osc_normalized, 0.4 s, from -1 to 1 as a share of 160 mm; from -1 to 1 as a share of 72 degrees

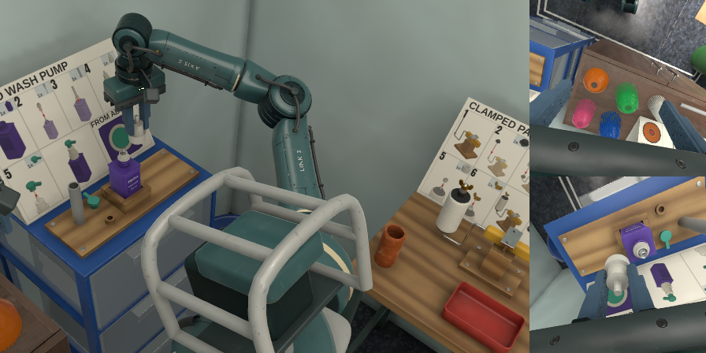R 492 -335 191, 1 0 -100, 30 95 1, 24. L 397 125 327, 0 0 -100, 0 100 0, 110. Base. Camera -113 385 960, 29 -67 -69, -87 -48 11

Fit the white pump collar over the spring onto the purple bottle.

[0.023, 0.202, 0.054, 0.000, -0.001, 0.267, 0.67, 0.000, 0.000, 0.000, 0.000, 0.000, 0.000, -1.00, 0.000, 0.000, 0.000]
